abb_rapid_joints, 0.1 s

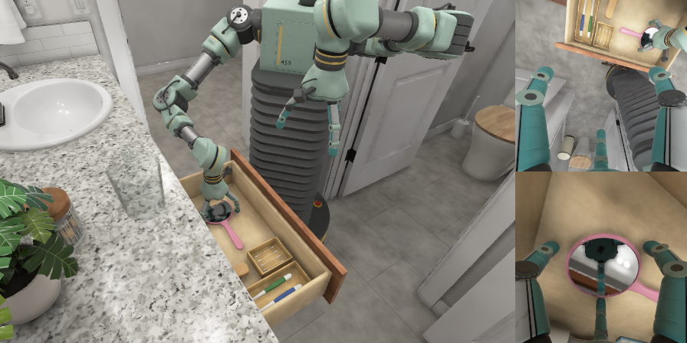R joints 49 34 -71 92 -156 102 156, 473 -193 708, 0 0 -100, 70 71 0, 132, tips 0 -74 147, 64 37 146, -64 37 146. L joints 111 20 -91 81 -114 123 -71, 529 88 1133, 0 0 -100, 0 -100 0, 142, tips 0 82 147, 71 -41 147, -71 -41 147. Torso joints 369. Camera 1124 70 1516, -73 -14 -67, -22 97 4
T_ROB_R: MoveAbsJ [48.5,34.2,-71.3,91.8,-155.5,101.8,156.5], vmax, fine, tool0;
T_ROB_R: g_MoveTo 132.0;
T_ROB_R: Set_thumb [0.0,-74.0,146.5];
T_ROB_R: Set_index [64.4,36.6,146.1];
T_ROB_R: Set_middle [-64.2,36.5,146.3];
T_ROB_L: MoveAbsJ [110.9,20.4,-90.8,81.1,-114.4,123.2,-70.6], vmax, fine, tool0;
T_ROB_L: g_MoveTo 142.1;
T_ROB_L: Set_thumb [0.0,82.0,146.6];
T_ROB_L: Set_index [71.1,-41.0,146.5];
T_ROB_L: Set_middle [-71.1,-41.0,146.5];
Set_torso [369.0];

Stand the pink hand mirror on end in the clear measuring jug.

T_ROB_R: MoveAbsJ [48.5,34.3,-71.2,91.9,-155.4,101.8,156.4], vmax, fine, tool0;
T_ROB_R: g_MoveTo 128.9;
T_ROB_R: Set_thumb [0.0,-69.8,146.6];
T_ROB_R: Set_index [59.8,35.3,146.6];
T_ROB_R: Set_middle [-60.2,34.6,146.3];
T_ROB_L: MoveAbsJ [110.9,20.5,-90.8,81.3,-114.4,123.2,-70.5], vmax, fine, tool0;
